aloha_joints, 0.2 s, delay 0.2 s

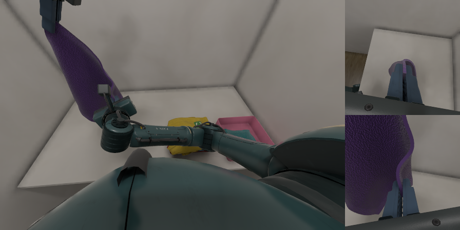R joints 44 -2 -72 111 -25 -92 50, 462 109 1045, 94 18 -28, 23 -96 17, 4. L joints 139 5 -131 65 -65 110 110, 511 183 1261, 6 61 -79, 97 -22 -9, 3. Torso joints 411. Base. Head -14 50. Camera 104 -19 1335, 62 -16 -77, -24 -97 0
[2.433, 0.089, -2.282, 1.133, -1.137, 1.914, 1.924, 0.03, 0.764, -0.041, -1.249, 1.935, -0.433, -1.605, 0.869, 0.04, 0.411, 0.000, 0.000, 0.000, -0.245, 0.873]

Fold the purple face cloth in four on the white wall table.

[2.478, 0.256, -2.255, 1.261, -1.096, 1.846, 1.965, 0.00, 0.820, -0.018, -1.149, 2.053, -0.164, -1.689, 0.657, 0.06, 0.411, 0.000, 0.000, 0.000, -0.245, 0.873]
